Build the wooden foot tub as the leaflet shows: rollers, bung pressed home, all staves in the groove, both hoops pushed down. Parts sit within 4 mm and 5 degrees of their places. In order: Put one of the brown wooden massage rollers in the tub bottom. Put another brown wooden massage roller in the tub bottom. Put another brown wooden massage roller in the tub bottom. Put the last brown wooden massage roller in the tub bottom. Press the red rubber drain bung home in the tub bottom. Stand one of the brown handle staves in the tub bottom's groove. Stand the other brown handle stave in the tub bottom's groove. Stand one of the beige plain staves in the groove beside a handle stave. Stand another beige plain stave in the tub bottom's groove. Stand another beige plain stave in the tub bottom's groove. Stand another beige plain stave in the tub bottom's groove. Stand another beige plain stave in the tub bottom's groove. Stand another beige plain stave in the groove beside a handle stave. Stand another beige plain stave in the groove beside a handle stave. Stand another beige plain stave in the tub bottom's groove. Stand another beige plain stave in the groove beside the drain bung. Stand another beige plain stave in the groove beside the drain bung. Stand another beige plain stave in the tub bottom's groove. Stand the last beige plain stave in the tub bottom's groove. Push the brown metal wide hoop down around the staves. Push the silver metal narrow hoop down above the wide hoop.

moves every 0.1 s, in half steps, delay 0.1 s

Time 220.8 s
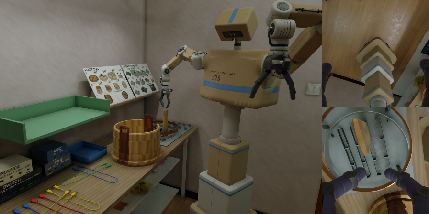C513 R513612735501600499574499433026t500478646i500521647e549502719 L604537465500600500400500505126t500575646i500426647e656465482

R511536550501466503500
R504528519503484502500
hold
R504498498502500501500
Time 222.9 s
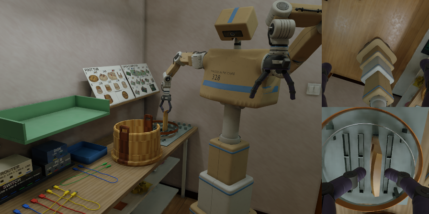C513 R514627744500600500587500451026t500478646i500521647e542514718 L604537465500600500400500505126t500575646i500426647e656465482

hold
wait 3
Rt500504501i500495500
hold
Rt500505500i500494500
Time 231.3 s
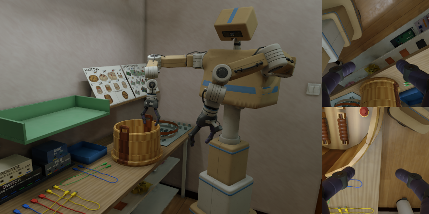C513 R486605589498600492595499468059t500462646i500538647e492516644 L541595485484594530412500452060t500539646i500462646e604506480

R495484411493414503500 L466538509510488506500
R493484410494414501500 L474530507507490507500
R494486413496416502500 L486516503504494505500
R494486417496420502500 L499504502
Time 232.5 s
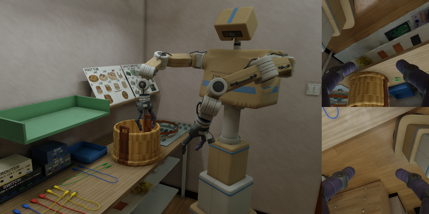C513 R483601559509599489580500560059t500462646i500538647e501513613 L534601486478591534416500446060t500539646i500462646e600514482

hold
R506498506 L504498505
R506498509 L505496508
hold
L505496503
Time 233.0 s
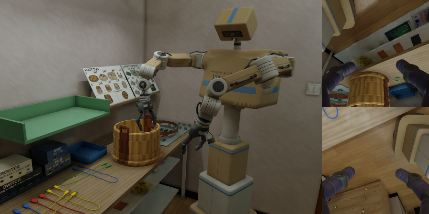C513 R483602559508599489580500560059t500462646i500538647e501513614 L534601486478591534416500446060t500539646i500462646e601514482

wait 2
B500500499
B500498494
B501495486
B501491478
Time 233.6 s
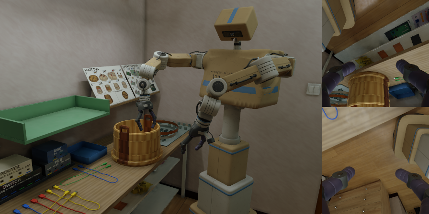C513 R483602560508599489580500560059t500462646i500538647e501513615 L533601487478591535416500447060t500539646i500462646e600514482

B501488469
B502485461
B502481453
B502479447
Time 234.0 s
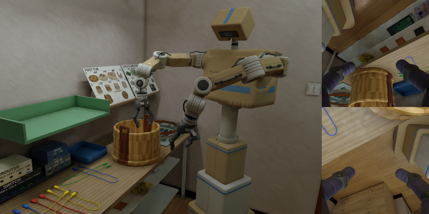C513 R476602578507599488586500551059t500462646i500538647e499513633 L519601500482591537411500455060t500539646i500462646e581514490

B502476439
B502473432
B502472429
B502470424
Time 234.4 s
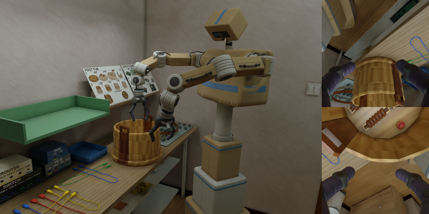C513 R468602611505599487594500535059t500462646i500538647e501513662 L496602526489591539404500472060t500539646i500462646e555514506

B502469421
B502468418
B502467415
B503467415
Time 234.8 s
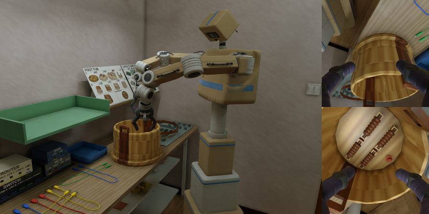C513 R468602654502599486599500512059t500462646i500538647e512512697 L475601565498591541400500495060t500539646i500462646e527514532

B503466413
B502465413
B502466415
B502468418
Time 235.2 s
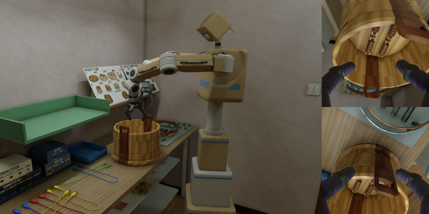C513 R478602699498599486599500487059t500462646i500538647e531512730 L463602611508591540402500521060t500539646i500462646e505514566

B502469422
B502470425
B502473430
B502476437
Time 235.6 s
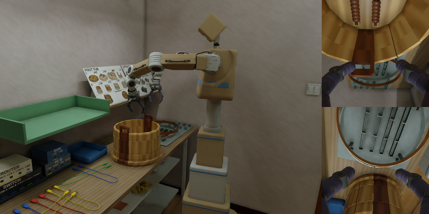C513 R497602737495599487594500465059t500462646i500538647e555512753 L462601654517591537409500542060t500539646i500462646e494514599

B502477442
B502479448
B501483456
B501486463
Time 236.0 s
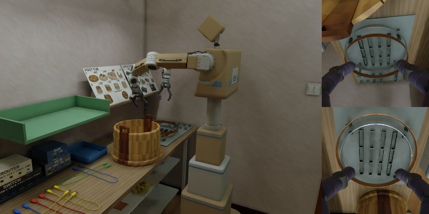C513 R515602760493599488587500450059t500462646i500538647e574513766 L468601685523591534417500556060t500539646i500462646e490514624

B501489472
B501492480
B501495489
hold
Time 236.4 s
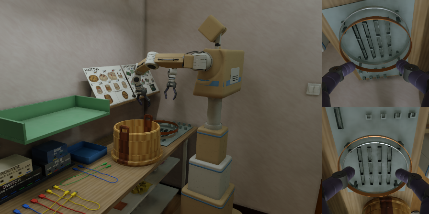C513 R525602769492599488583500444059t500462646i500538647e581513770 L472601697525591532421500562060t500539646i500462646e490514633

hold
hold
hold
hold
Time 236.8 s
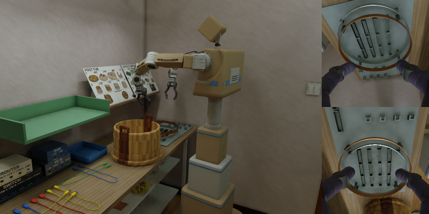C513 R525602770492599488583500444059t500462646i500538647e582513771 L472601699525591532422500562060t500539646i500462646e490514634

hold
R504500498 L504498498
R504506498e493514493 L504506498e505516510
R504516498e494528494 L504518498e504526512
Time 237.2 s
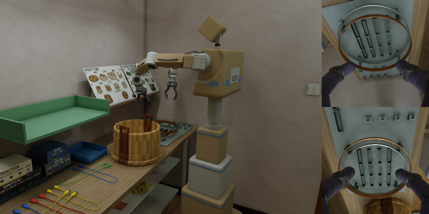C513 R525602770492599488583500444059t500462646i500538647e582513771 L472602699525591532422500562060t500539646i500462646e490514634

R506530499e494540494 L505530496e503540509
R504538498e493548493 L504536498e503548509
R505550496e493558493 L505550496e505558510
R504556498e492562490 L504556498e506562513
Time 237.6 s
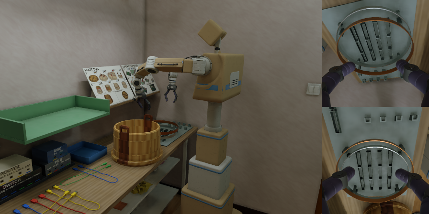C513 R525611770492599488583500444059t500462646i500538647e582523771 L472611698525591532422500562060t500539646i500462646e490524634

R506554499e492560490 L504554498e506560513
R504546498e493554493 L504546498e505554510
R505540496e494550494 L505540496e505550508
R505536496e494544494 L505536496e505546508
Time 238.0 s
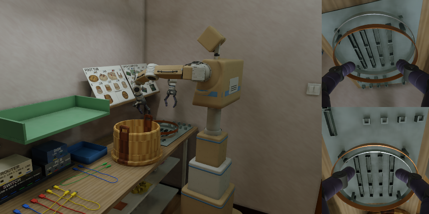C513 R525622770492599488583500444059t500462646i500538647e582534771 L472622699525591532422500562060t500539646i500462646e490535635

R506538499e494546494 L505538496e503546509
R506542499e493548493 L504542498e505548510
R504542498e493550493 L504542498e505550510
R504540498e493548493 L504540498e503548509
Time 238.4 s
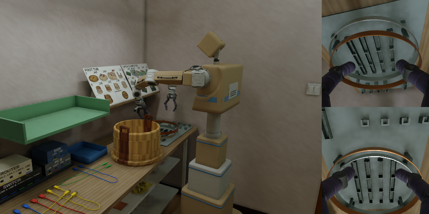C513 R525630770492599488583500444059t500462646i500538647e582541771 L472630699525591532422500562060t500539646i500462646e490542635

R504544498e493550493 L505542496e503550509
R504542498e494548494 L505540496e503548509
R505540496e494546494 L504538498e503548509
R507540497e496548495 L504540498e503548509
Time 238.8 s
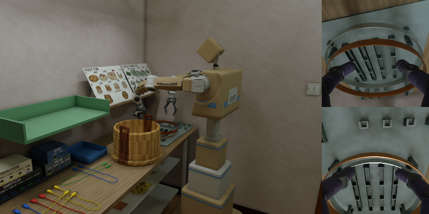C513 R525640770492599488583500444059t500462646i500538647e582553771 L472640698525591532422500562060t500539646i500462646e490553635

R506540499e494548494 L504540498e503548509
R504538498e494548494 L505538496e502546508
R504530498e493542496 L504530498e501542506
R504520498e495532497 L504520498e501532506
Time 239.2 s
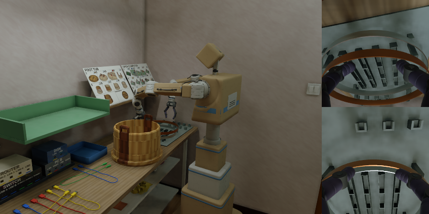C513 R525648770492599488583500444059t500462646i500538647e582562772 L472648698525591532422500562060t500539646i500462646e489562635

Re494520494 Le506520506
hold
hold
hold
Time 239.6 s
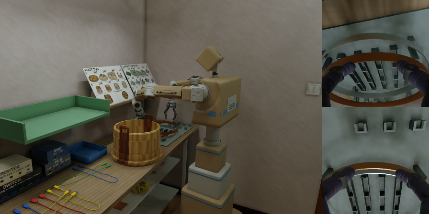C513 R525650770492599488583500444059t500462646i500538647e582564772 L472649698525591532422500562060t500539646i500462646e489564634

hold
R509508497 L508510498
R515518495500502500500 L511522498500502500500
R514524497 L510526499
R509526497 L508526498
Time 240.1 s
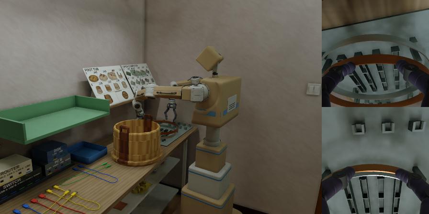C513 R527652770492599488582500443059t500462646i500538647e583566773 L473653699526591532422500563060t500539646i500462646e490567635

R505524496 L506524499
R502522494 L507522500
R497514491 L508514505
R495506485 L512506510
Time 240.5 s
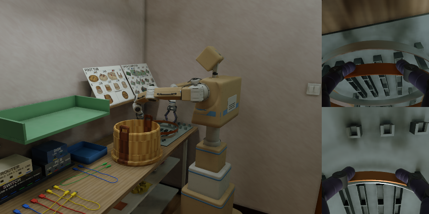C513 R526658769492599488582500443059t500462646i500538647e582569772 L474658699526591532422500563060t500539646i500462646e491570637

R494500484 L515500510
R495498485 L513496509
R497496486 L513494509
R497488486 L513488509
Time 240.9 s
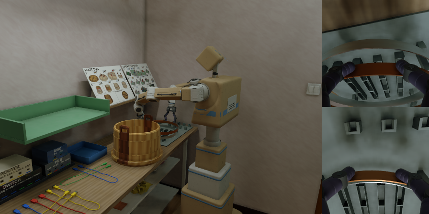C513 R525658768493599489582500442060t500461646i500538647e581569770 L475659701525592531422500563060t500538646i500462646e491570638

R497464486 L513462509
R497434486 L512432508
R495404485e496436502 L512404508i500501501
R495388485e498414496 L512388508
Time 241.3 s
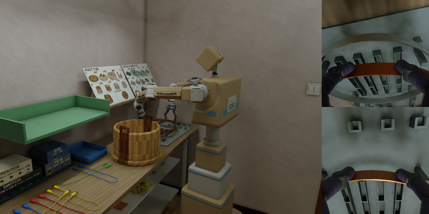C513 R525650768493599489582500442060t500461646i500538647e582562772 L475650701525592531422500563061t500538646i500461646e489563635

R498378485e500404488 L513378509
R497374486e503402481 L513372509501500498500
R494372487493496503500e505408474 L516370505498498499500i500502500
R493382488488494507500e505426474 L519378503496494502500t500501501i500503500
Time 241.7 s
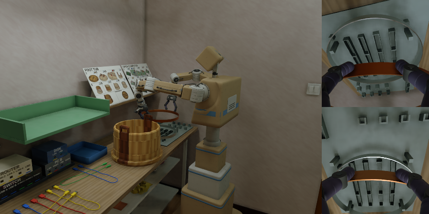C513 R525629768492599490582500443060t500461646i500538647e584546772 L475629700524592531422500563061t500538646i500460647e489551633

R487394491481488511500 L527390496491490506500
R483412494476486515500 L531408492487486509500
R487446491482490513500 L525444497490490505500t500501500i500503500
R493478488491496506500 L516478505i500503500
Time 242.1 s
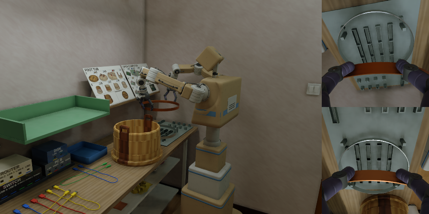C513 R523607768486596477586500449061t500461646i500539647e587534769 L478606698516596525418499557061t500539647i500461647e494535632

Rt500500501 Li500503500
hold
Li500503500
hold
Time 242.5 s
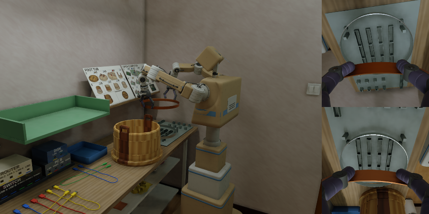C513 R523606769486596476586500449061t500461647i500539646e587534769 L478606698516596523418500557061t500540646i500462647e494535633

Ri500499500 Lt500499499
Rt500500499 L512494508
hold
B500504504
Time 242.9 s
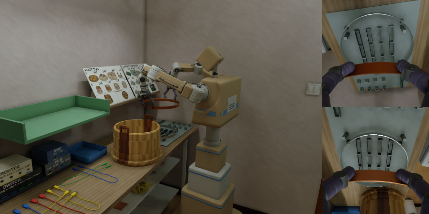C513 R523606769486596476586500450061t500461646i500539646e587534769 L478605697516596523418501557061t500540646i500462647e494535633

Ri500498500 Lt500498500i500503500 B499515514
B497528527
B495541540
B493551550
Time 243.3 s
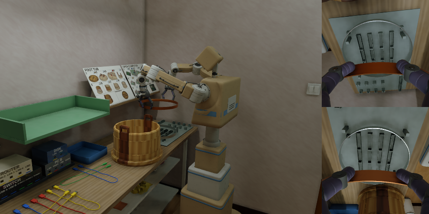C513 R514606758487596475589500454061t500461646i500539646e575534758 L473605685515596523415501552061t500539646i500462647e491535616

Lt500498501 B492560558
B492562561
Ri500498501 B491564563
Lt500498500i500504500 B491563561
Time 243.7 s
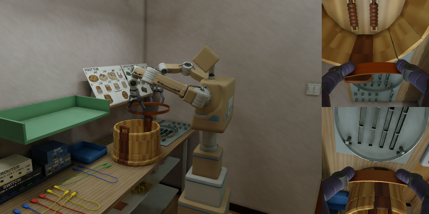C513 R491606724491596474595500468061t500461646i500539646e554534737 L461605645512596526408501539061t500539646i500462647e490535585

Ri500497501 B492558557
B494547547
R503496492496500502500t500501501 B495538537
B497526525
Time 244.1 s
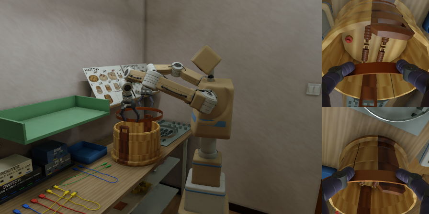C513 R471605680496596473599500485061t500461646i500538647e530534702 L455605597507596528403500523061t500539646i500461647e494535541

L509494520502500501500
Rt500501500i500497500
Ri500497499 Lt500498499
R503496485 L507496512i500505499
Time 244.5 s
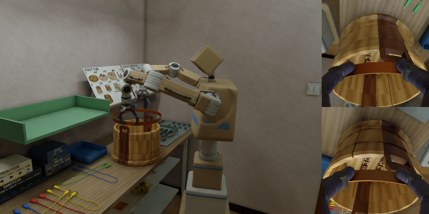C513 R468606673497596472599500488060t500461647i500539647e527534699 L455605590505596527402500519061t500539646i500461647e495535537

hold
L506496506
Lt500497500
Rt500501499 Li500505500
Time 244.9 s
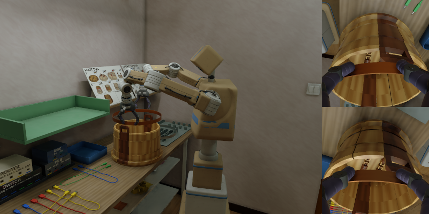C513 R468606672496596473599500488061t500461647i500539646e527534699 L455605589506596527402500519061t500539646i500461646e495535536

hold
hold
Ri500496500 Lt500497500
R503496485 Li500506500
R503510485 L507508512
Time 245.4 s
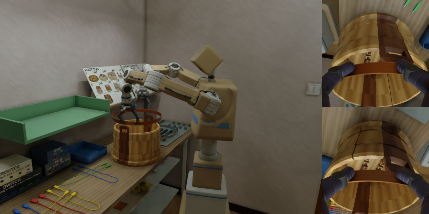C513 R468606673496596472599500488061t500461646i500539646e528534699 L455605590505596527402500520061t500539646i500461646e495535537

R503530485 L507528512
R503550485 L505550510
R503564485 L507566512
R503566485 L507568512
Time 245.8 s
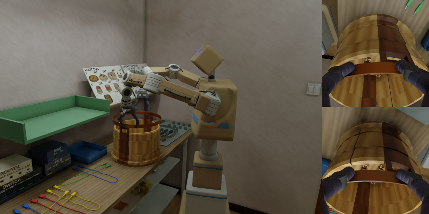C513 R468614673497596472599500488061t500461646i500538646e526539701 L455613590506596527402500520061t500539646i500461647e493541535

R503566485i500496500 L507566512
R501560487 L507560512i500506500
R501556487 L509556513t500496500
R503544485t500502501 L507542512
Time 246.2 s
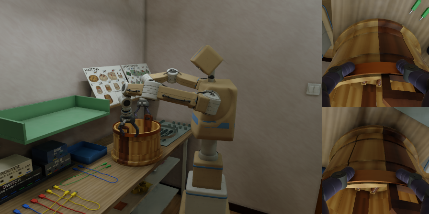C513 R468626673497596472599500488061t500461646i500538646e525546703 L455626590506596527402500520061t500539646i500462647e492547534

R503530485 L507530512i500506500
R501514487 L506516513
R501504487i500495500 Li500507499
hold
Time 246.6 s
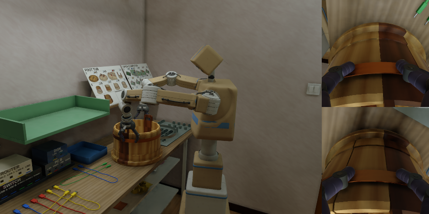C513 R468634673496596472599500488060t500461647i500539647e524551703 L455634590506596527402500519061t500539646i500461647e491552534

R503496485
hold
R503508485 L507508512
R503528485t500502499 L507530512504500500500
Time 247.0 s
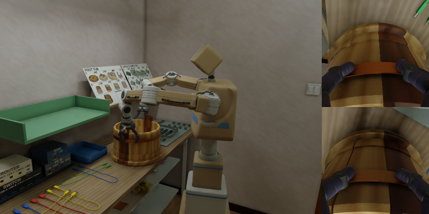C513 R468635673496596472599500488060t500461647i500538647e524551703 L455634590505596527402500519061t500539646i500462647e491552534

R503550485 L507554512
R503568485 L506570513
R501566487 L506566513i500507499
R501554487i500495500 L506552513
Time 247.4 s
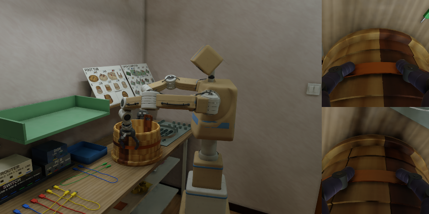C513 R468649673497596472599500488060t500461646i500538647e523560702 L455649590506596528402500519061t500539646i500462647e490561535

R503534485 L507532512
R503522485 L507522512
R503512485 L506514513
R500508486 L506508513
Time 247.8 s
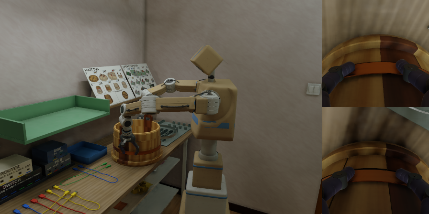C513 R468655673497596472599500488060t500461646i500538647e522564701 L455655590505596528402500519061t500539646i500462646e490565536

hold
R503502485 Li500508500
L506502513
hold
Lt500497499
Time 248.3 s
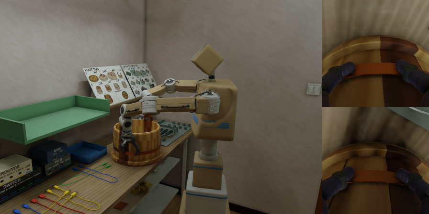C513 R468655673496596472599500488060t500461646i500538647e522564701 L455655590505596528402500519060t500538646i500462646e490565537

hold
Rt500502501
R501500491 L505498508t500497500
R503498499 L503496499
R505492508499500502500t500502500 L502492489i500507500
R507486519 L500486478i500505500e500486486
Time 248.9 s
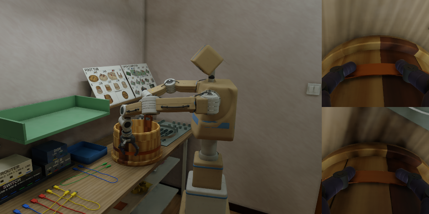C513 R468655673496596471599501488056t500463647i500535647e523564702 L455655589506596529402500520053t500536646i500467646e490565535

R507460519t500500499i500499500 L500474478t500501500i500499500
R507430512t500499500i500503500 L502462489t500502500i500495500
R505398503t500498500i500504500 L505456496t500503500i500494500
R504374500 L504454498
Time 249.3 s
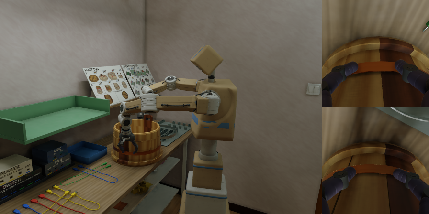C513 R469642676495596471599501488057t500462646i500536647e525556706 L454649586505596529402499519057t500537646i500464646e490560532

R506360502 L504446498
R506360502 L504438498
R506356499 L502432497
R508356495500504500500 L502430497
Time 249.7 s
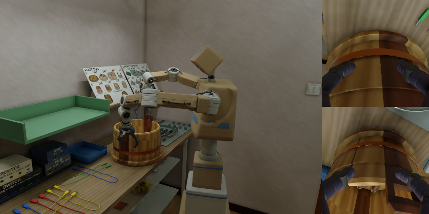C513 R469613677495596472599502488059t500462646i500538647e528539704 L454636586505596529402499519060t500539646i500462646e491553530

R510360488499508502500e521422464 L504432498
R512358484498510503500e528418461 L503430499
R516362479497512505500e533420459 L503430499
R518366476496514507500e534430458 L504430498
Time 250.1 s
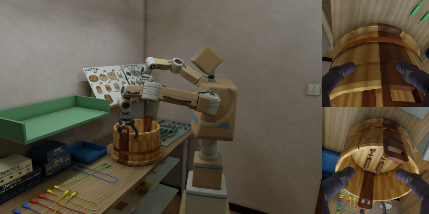C513 R470584674490595471598505480059t500461646i500538647e535521699 L454622586505596529402499519060t500539646i500462646e492544530

R522400474496516507500e534450481 L502436494500502500500
R526442471496516507500e531472515 L495442490500504500500
R525502468501514503500e516500531 L490448486498506499500
R520556465506510499500 L490450486498508499500
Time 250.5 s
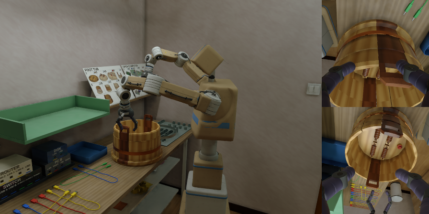C513 R474571668482594471595509469059t500461646i500538647e542514701 L453610584506596529402499522060t500539646i500462646e494537532

R510600462513506491500 L486460481498510499500
R503618459518502483500 L480472473498512499500
R498610463519502481500 L474478469497512501500
R496594469517500485500 L474478467497512501500
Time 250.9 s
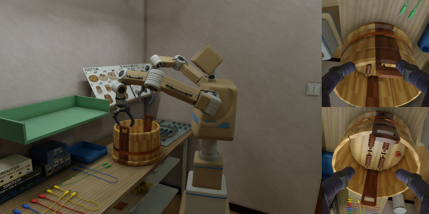C513 R475594660491598483594503467059t500461646i500538647e532523695 L448604579509596527404500529060t500539646i500462646e496534540

R499554483508500491500 L485482479499510502500
R504520493
hold
R506498502502500501500
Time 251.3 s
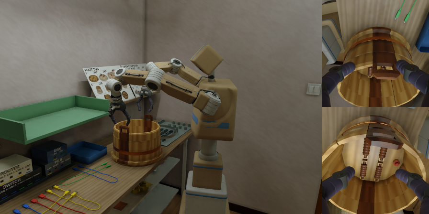C513 R474601658495599486594500467059t500461646i500538647e529526691 L445601576509596526406500534060t500539646i500462646e496533544

L506500499
R503498499500500500500
B500496496
B501486488
